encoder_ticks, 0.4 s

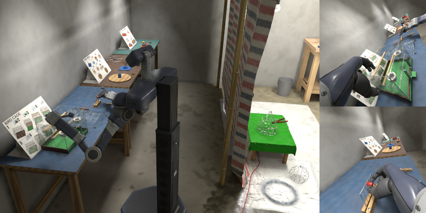R joints 25 38 -19 56 -34 -28 107, 737 -417 94, 84 11 -53, 25 -95 20, 4, tips 15 33 124, 16 59 125, 7 44 67, -10 40 59, -21 40 54. L joints 67 56 -43 90 89 -81 -38, 521 319 260, 31 -28 -91, -67 61 -42, 57, tips 14 -11 124, 24 -83 125, 7 -82 125, -10 -41 66, -21 -39 60. Torso joints 588. Base. Camera -723 1473 1185, 37 -81 -46, -91 -41 -1
2337,2479,1836,2683,1665,1726,3269,4,15,33,124,16,59,125,7,44,67,-10,40,59,-21,40,54,2815,2684,1563,3075,3058,1122,1611,57,14,-11,124,24,-83,125,7,-82,125,-10,-41,66,-21,-39,60,588,0,0,2048

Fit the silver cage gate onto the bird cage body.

2339,2482,1833,2694,1680,1716,3254,0,16,41,122,18,51,122,7,44,63,-9,41,57,-21,41,51,2816,2684,1563,3075,3058,1122,1611,57,15,-10,124,24,-83,125,7,-83,125,-10,-41,66,-21,-39,60,588,0,0,2048
